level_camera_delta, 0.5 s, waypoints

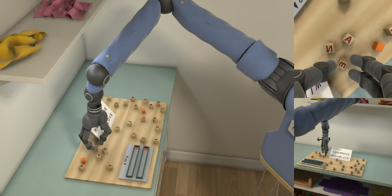R -216 1061 1192, -4 100 0, -86 -4 -51, 23, tips 0 -24 176, 15 22 178, -15 22 178. Base. Camera 1920, 0 57 82, 100 -1 0

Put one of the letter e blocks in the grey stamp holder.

R500526500500502501493t500504500i500496500m500496500 B500500500
